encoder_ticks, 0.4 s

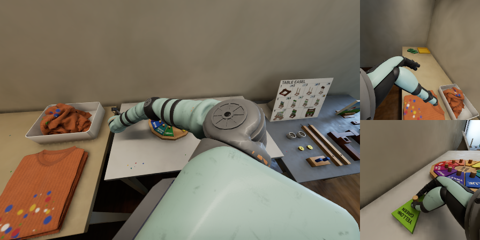R joints 65 22 -98 39 71 -101 -135, 591 -340 21, 65 -41 -64, -53 -85 0, 6, tips 13 25 104, 13 50 106, 6 37 62. L joints 92 88 -44 124 -139 103 -83, 464 240 559, 59 -52 -61, -63 -77 5, 81, tips 13 10 103, 18 -89 104, 3 -89 105. Torso joints 329. Base. Head -54 50. Camera 62 -62 633, 34 -52 -78, -81 -58 4
2785,2301,931,2497,2858,901,513,6,13,25,104,13,50,106,6,37,62,3090,3050,1549,3456,469,3218,1108,81,13,10,103,18,-89,104,3,-89,105,329,0,0,2048,1431,2617

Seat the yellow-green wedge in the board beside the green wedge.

2787,2306,932,2504,2860,896,515,0,14,30,103,14,43,103,6,37,59,3090,3050,1549,3456,468,3218,1108,81,13,10,103,18,-89,104,3,-89,105,329,0,0,2048,1432,2616
